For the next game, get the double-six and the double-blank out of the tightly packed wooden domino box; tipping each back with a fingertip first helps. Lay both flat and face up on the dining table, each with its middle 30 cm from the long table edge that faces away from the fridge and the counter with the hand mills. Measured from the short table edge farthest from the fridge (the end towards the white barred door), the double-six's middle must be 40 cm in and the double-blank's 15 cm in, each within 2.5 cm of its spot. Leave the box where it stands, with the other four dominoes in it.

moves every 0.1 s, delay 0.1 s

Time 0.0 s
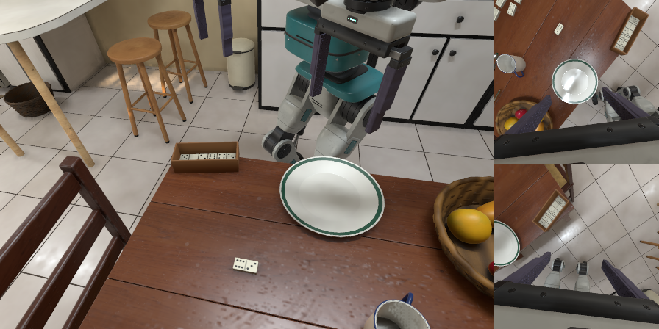C545 R478577438500600500447500585128e462521511 L541576357500600500447500585128e616512368

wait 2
L502500497
L504500494500499501500
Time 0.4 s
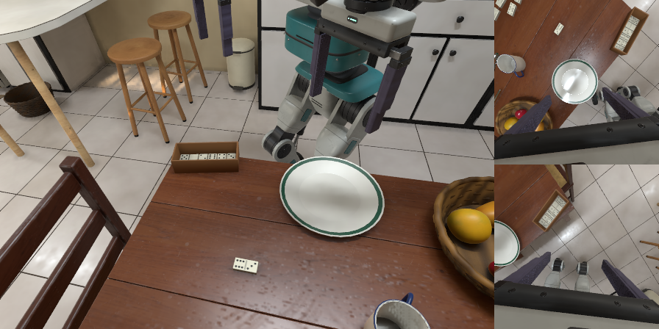C545 R478577438500600500447500585128e462521511 L542576357500600500447500585128e616512368

L507501490499498502500
L510502487499497502500
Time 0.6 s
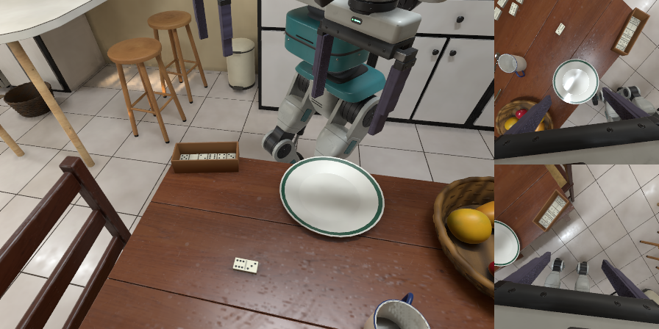C545 R477577438500600500447500585128e462521511 L542576355499600500446500584128e617513368

L512503484500497502500e514511500
L514504482500496503500e516513501
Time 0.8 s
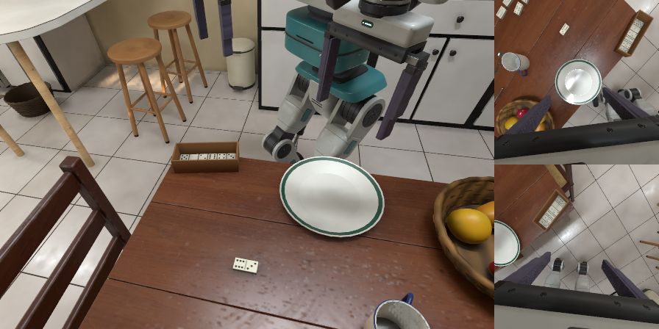C545 R478577438500600500447500585128e462521511 L545576352497600499444499583128e620515367

L515507481500496504500e518517501
L516510481500497504500
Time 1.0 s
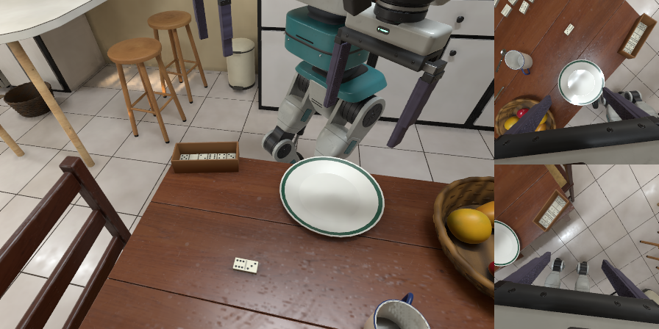C545 R478577438500600500447500585128e462521511 L548577348494600499442497581128e623518368

L515514481500497503500
L513518483501497503500e514530499
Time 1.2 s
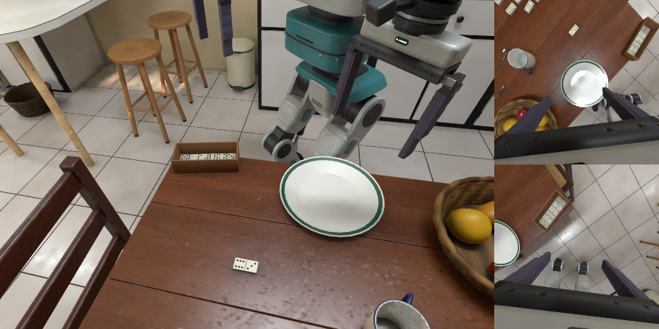C545 R478577438500600500447500585128e462521511 L552580344491600499440495580128e627524367

L510522486502499504500e511532499
L505525489502500504500e507538498
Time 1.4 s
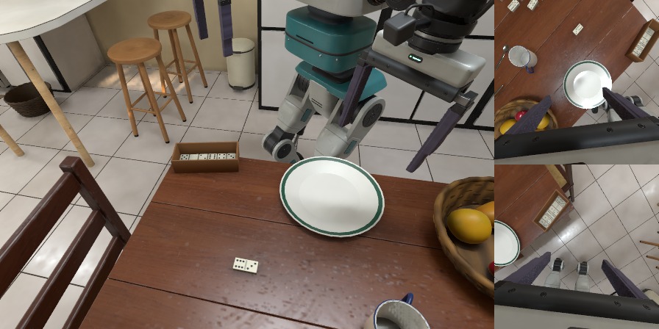C545 R478577438500600500447500585128e462521511 L554584340488599501439492579128e630531367

L498528492502502504500e498540495
L490530497502504503500e494542496
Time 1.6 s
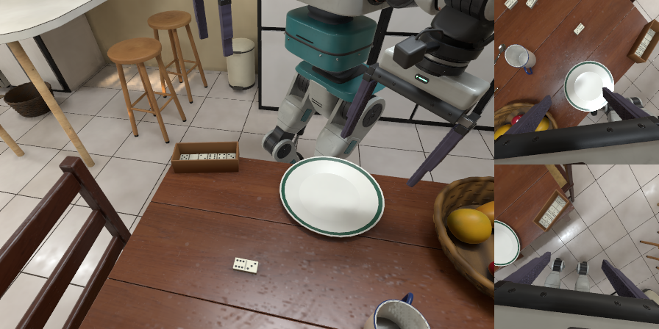C545 R478577438500600500447500585128e462521511 L555590338484599503440488579128e632539367

L483531501502506503500e486540495
L473528505502508503500
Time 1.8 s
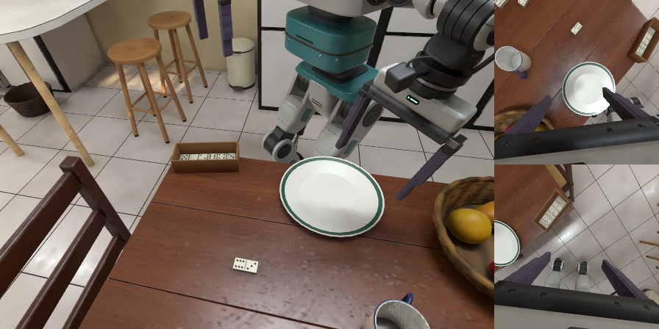C545 R478577438500600500447500585128e462521511 L552597338482598505443485581128e630549366

L464525510501511503500
L456521513499513503500
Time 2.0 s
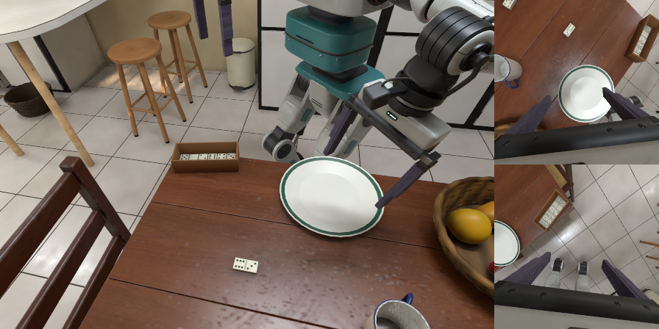C545 R478577438500600500447500585128e462521511 L545603339480598508449483585128e625558364

L450515517497515503500e458526495
L445508521496516502500e453518495
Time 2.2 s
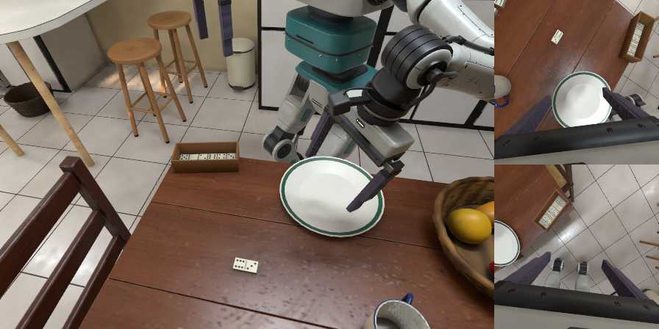C545 R478577438500600500447500585128e462521511 L535607343479597509459483590128e617566363

L442504526497516502500e449512496
L440504534501514501500e447507499
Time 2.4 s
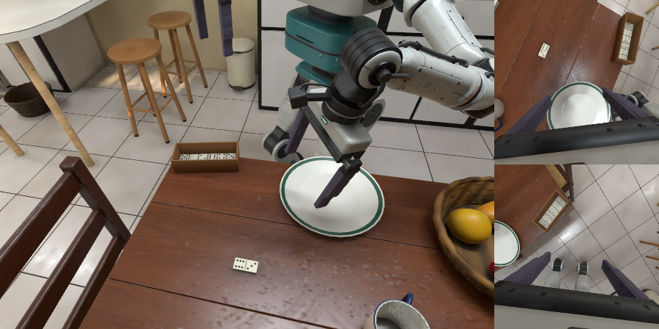C545 R478577438500600500447500585128e462521511 L523609348479597509471485595128e606570362

L442504541505511500500e446499501
L447502543505509498500e448493503
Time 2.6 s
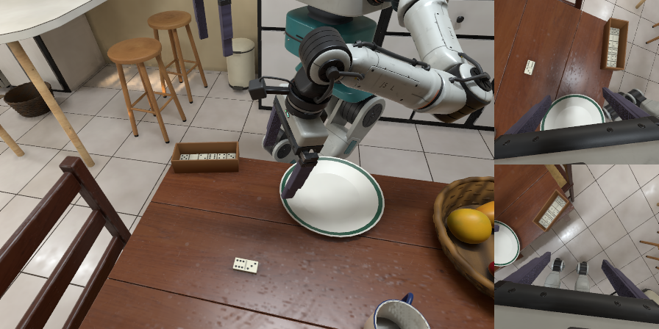C545 R478577438500600500447500585128e462521511 L509610356481597513481483597128e594572361

L453498542504508497500e449488505
L458495539502508496500e453483507
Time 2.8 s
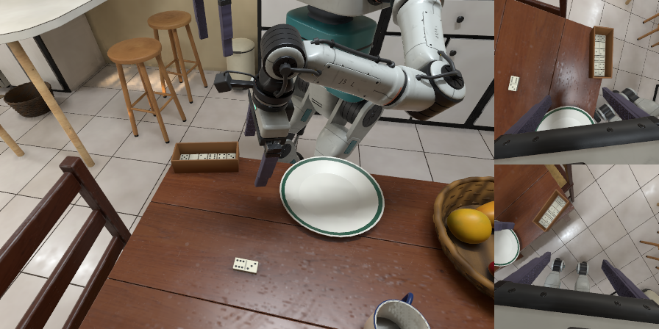C545 R478577438500600500447500585128e462521511 L498610365484597518487480597128e582570362

L464492534499507496500e457477508
L469490528496506496500e461476510
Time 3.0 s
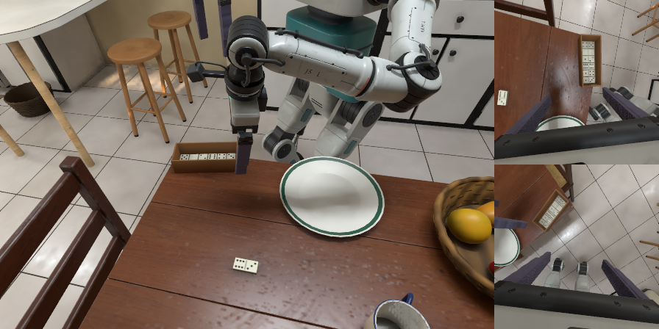C545 R478577438500600500447500585128e462521511 L489609374489597520493479598128e571566364

L473489523495505497500e466476511
L477489519494504497500e469476512
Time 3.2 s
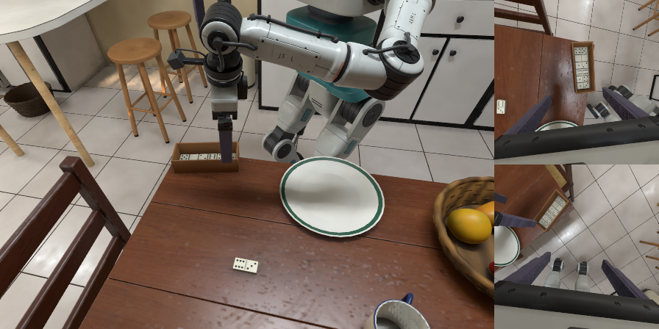C545 R478577438500600500447500585128e462521511 L483606379493598517496483598128e562561366

L481489514494503497500e474476512
L484489511494502498500e479477511
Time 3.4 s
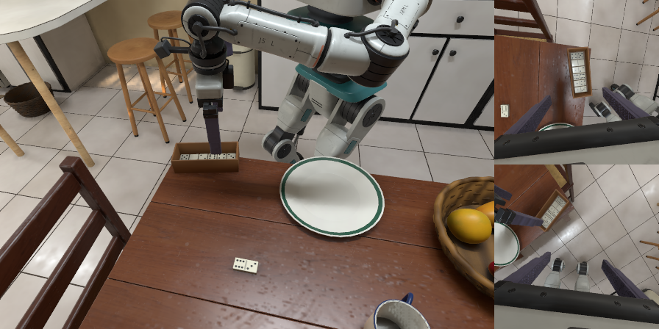C545 R478577438500600500447500585128e462521511 L478604383497599512499488599128e555556369

L486489507493501499500e483478510
L489490505494501499500e486481509
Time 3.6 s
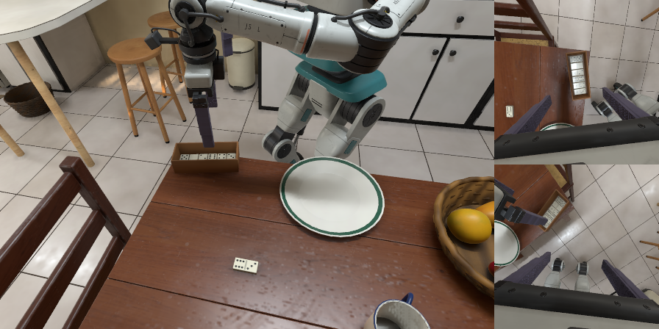C545 R478577438500600500447500585128e462521511 L475601385498600507500493600128e550550371

L492491503495501499500e490488508
L494493502497501499500e492490507
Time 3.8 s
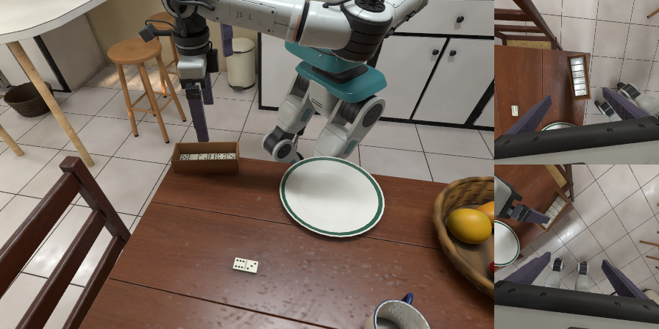C545 R478577438500600500447500585128e462521511 L472599386499600503501497600128e546546374

L496496501498500500500
L498498500499500500500
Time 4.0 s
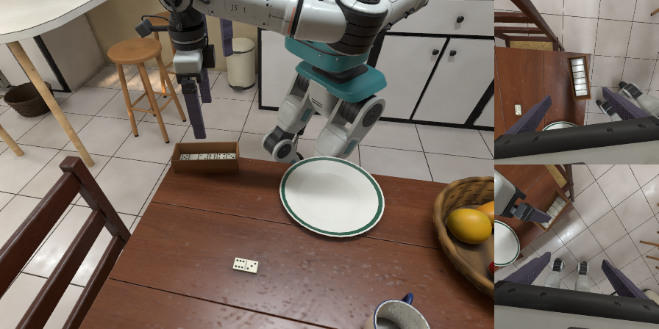C545 R478577438500600500447500585128e462521511 L471598386500600501501499600128e545544375

hold
hold
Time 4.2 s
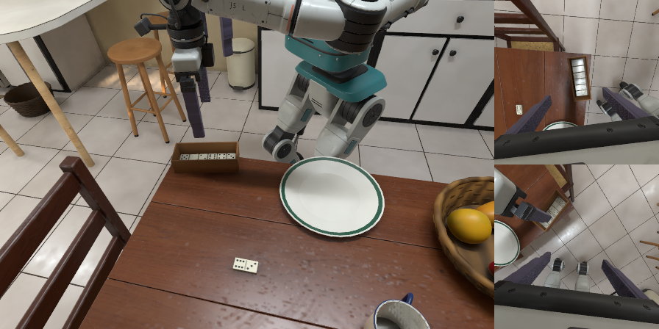C545 R478577438500600500447500585128e462521511 L471598386500600500501500600128e544543376

R500500503 L500502501500500500460
R499500518 L500512504500500500460
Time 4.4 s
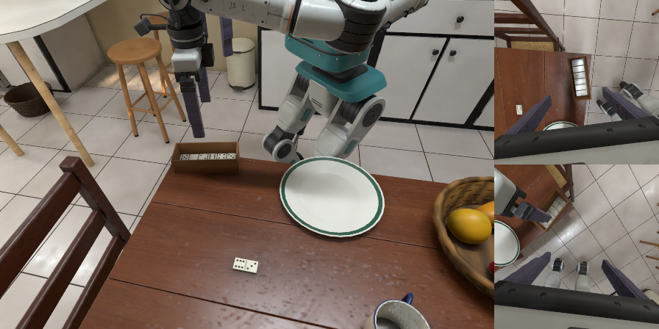C545 R478577439500600500447500585128e462521511 L471598387500600500501500600128e544543376

R497500533 L500523508500500500460
R496500540 L500528509
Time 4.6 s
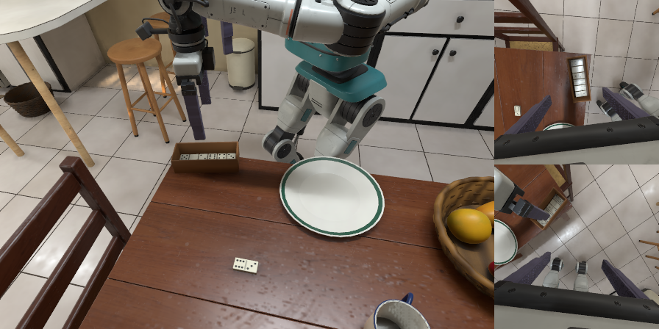C545 R477577443500600500447500585128e461521514 L471601388500600500501500600128e544544376

R496500541 L500528509500501501460
R497500541 L501528509500501501464
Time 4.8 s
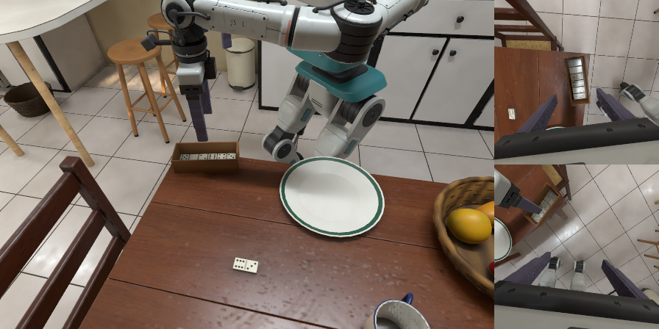C545 R476577455500600499447501585128e458522527 L471609390500600500502500600080e544549376

R497500541 L501528509500500500500
R496500541e499503539 L500528510
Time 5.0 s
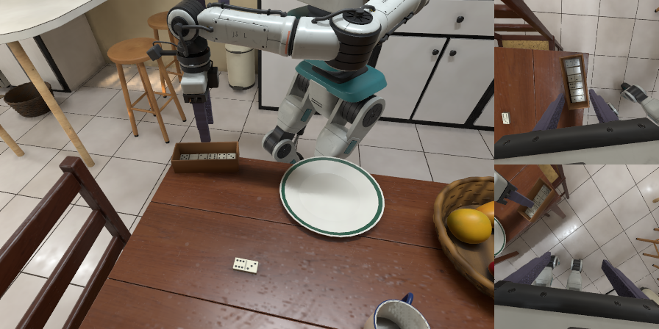C545 R476577461500600499447501585128e457523531 L471614392500600500502500600062e544551375

R496500538e501503537 L500526509
R499500524e502501522 L500516505
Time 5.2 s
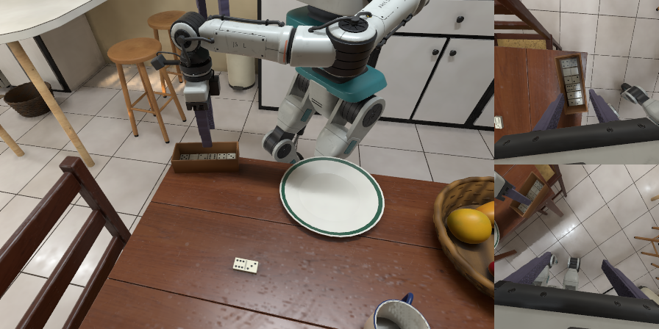C545 R475577470500600499447501585128e457524540 L471620394500600500502500600062e544554376

hold
R500500500
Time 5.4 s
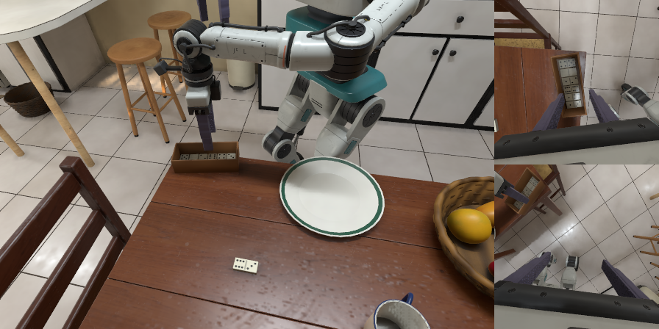C545 R475577474500600499447501585128e457524546 L471623395500600500502500600062e544556377

L500500500500501500500
hold
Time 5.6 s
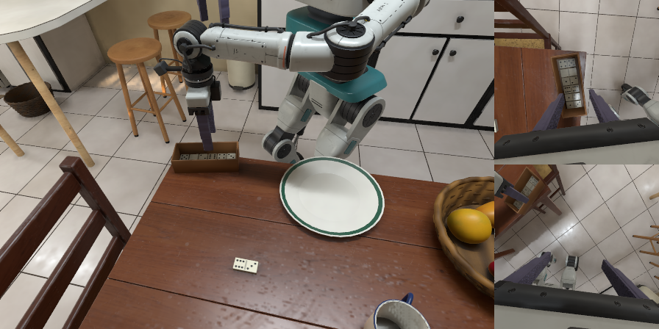C545 R474577474500600499447500585128e457524546 L471623395500600500502500600062e544556377

hold
L499515500e500503501
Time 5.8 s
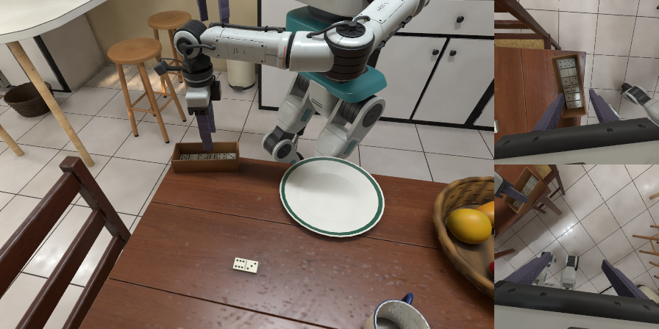C545 R475577474500600500447500585128e457524546 L471623395500600500503500600062e544556377

L498530501
L499531500
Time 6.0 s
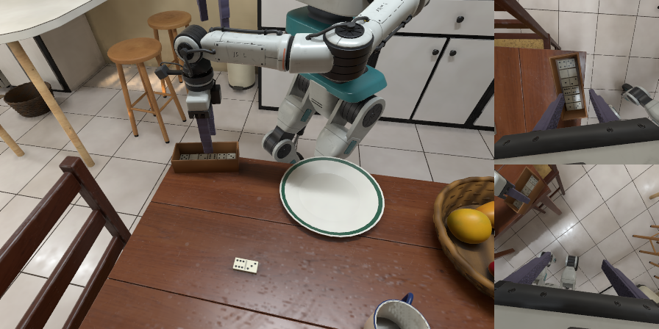C545 R475577474500600500447500585128e457524546 L471627395500600500503500600062e544557377

L500524500
L500517500
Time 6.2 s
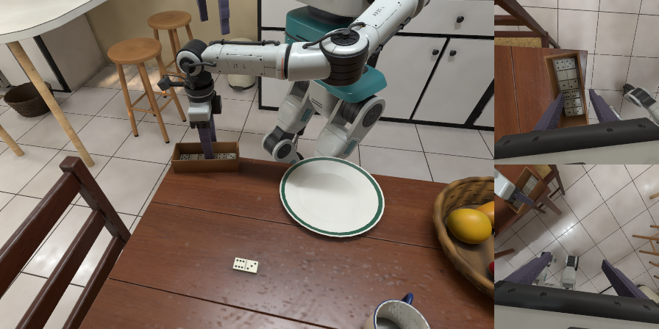C545 R474577474500600500447500585128e457524546 L471633395500600500503500600062e543560378

L500511500
L500505500
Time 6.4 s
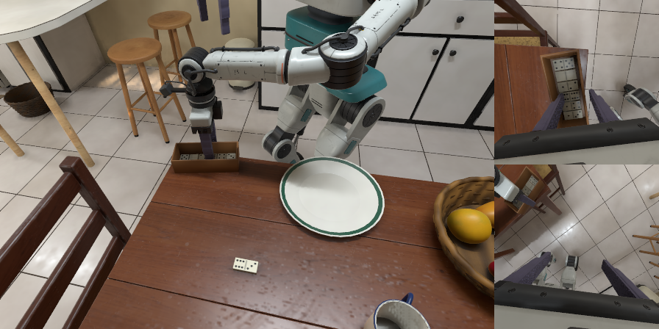C545 R474577474500600500447500585128e457524546 L471637395500600500503500600062e543563379

hold
hold
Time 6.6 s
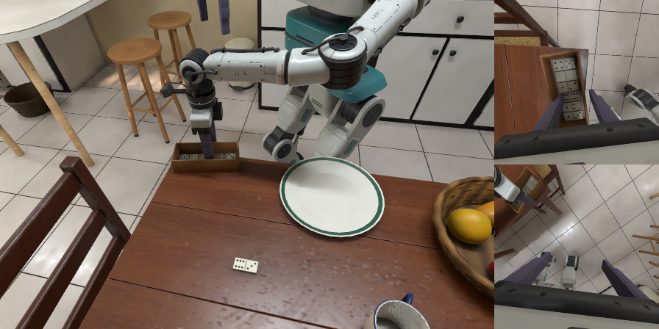C545 R475577474500600500447500585128e457524546 L471637395500600499503501600062e544563379

L501502502
L501502505
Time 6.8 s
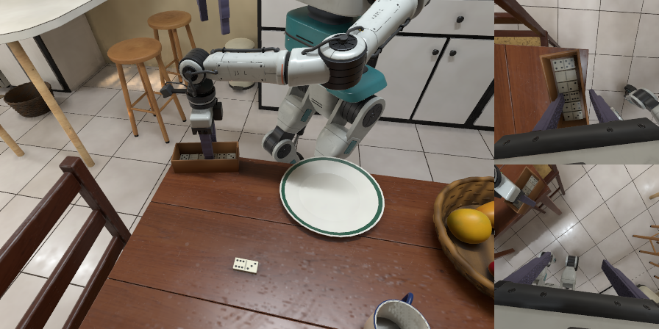C545 R475577474500600500447500585128e457524546 L471637395500600499503501600063e544563379

L501502506
L501502506
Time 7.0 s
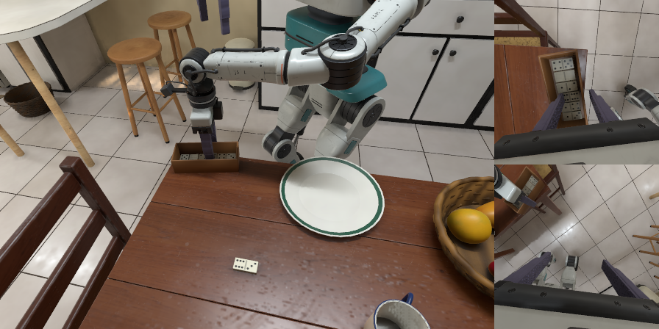C545 R475577474500600500447500585128e457524546 L471637396500600499503501600063e543563379

L501499504
L500497502
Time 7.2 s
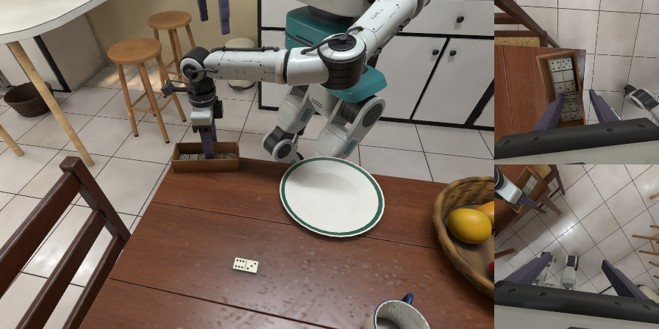C545 R475577474500600500447500585128e457524546 L471637397500600499503501600062e543563379

L500496493
L500498486
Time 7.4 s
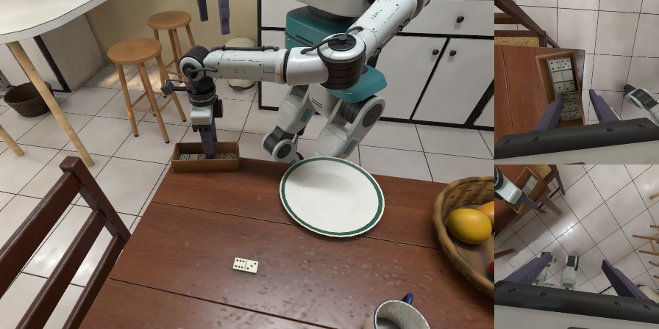C545 R474577474500600500447500585128e457524546 L471636397500600500503500600062e543563379

L500503489
L500507496
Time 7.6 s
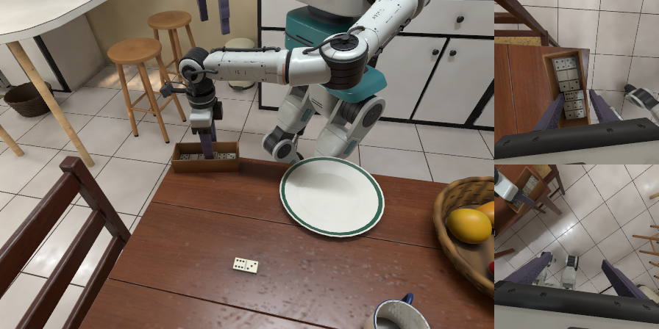C545 R475577474500600500447500585128e457524546 L471636393500600500503500600062e544562378

L500506501
L500503502
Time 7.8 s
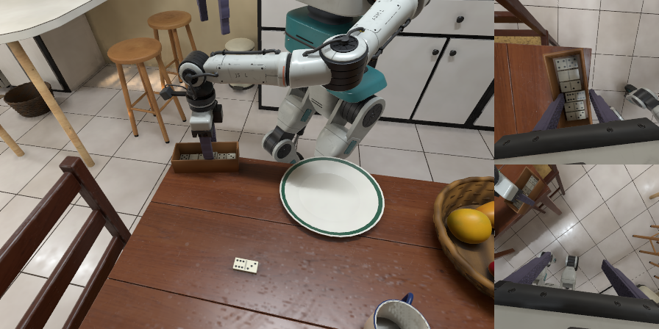C545 R474577474500600500447500585128e457524546 L471638393500600500503500600062e544563378

hold
hold
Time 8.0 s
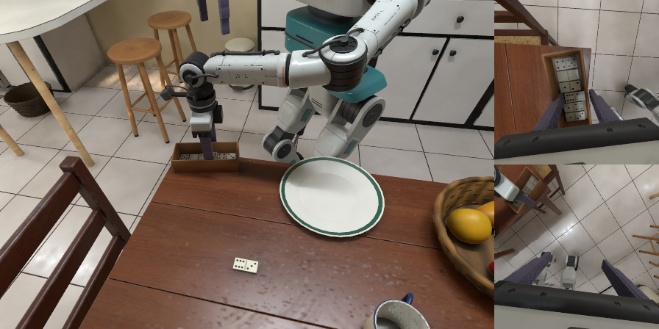C545 R474577474500600500447500585128e457524546 L471638393500600500503500600062e544563378

hold
L500500500500500500492
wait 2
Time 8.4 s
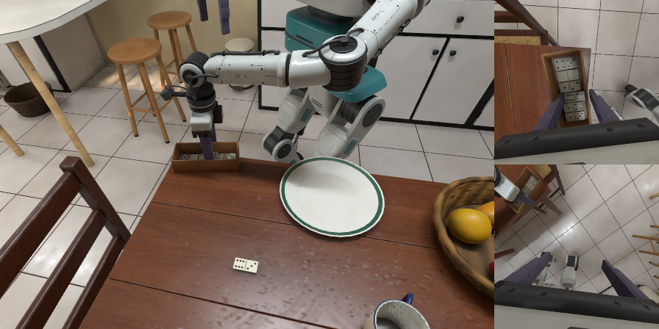C545 R474577474500600500447500585128e457524546 L471638394500600500503500600062e544563378

hold
L500499498496500500500
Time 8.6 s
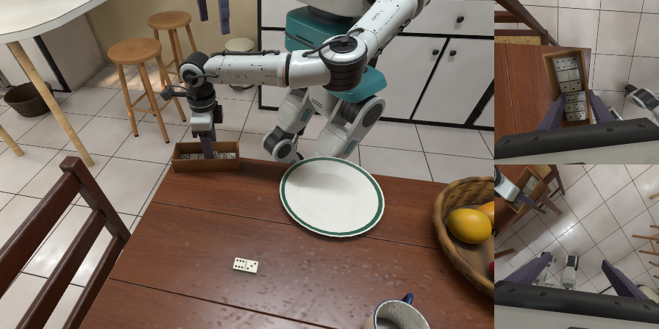C545 R475577474500600500447500585128e457524546 L471638393500600500503500600055e544563378

L500498495489500501500
L500496493484500501500
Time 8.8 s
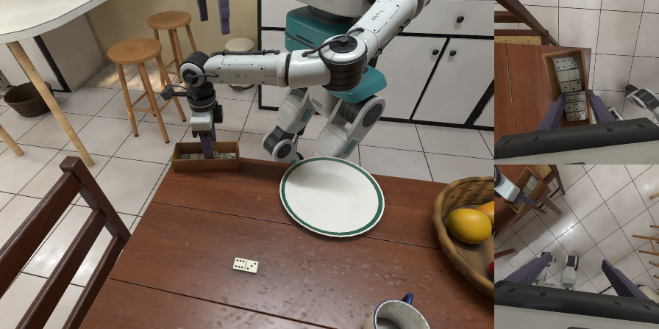C545 R475577474500600500447500585128e457524546 L471638393500600498502502600055e544563379

L500496493483500500500e491489506
L499496495483500500500e489491509
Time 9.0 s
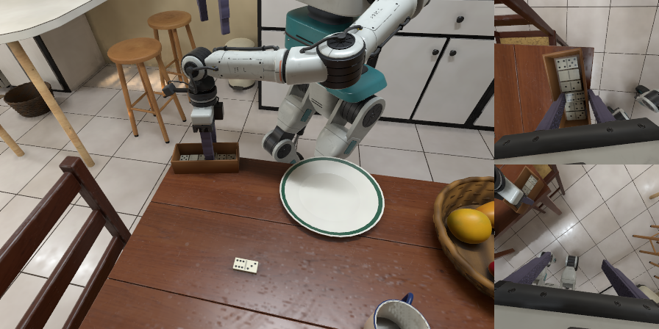C545 R475577474500600500447500585128e457524546 L471637392499599486502514599056e543562379

L500496498484500500500
R500500500 L500496502484500500500
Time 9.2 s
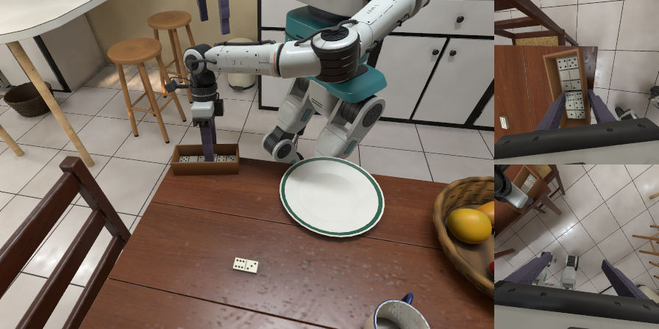C545 R474577474500600500447500585128e457524546 L471637390499596473502527596056e540560381

L500497505484500500500
L500497506487500500500
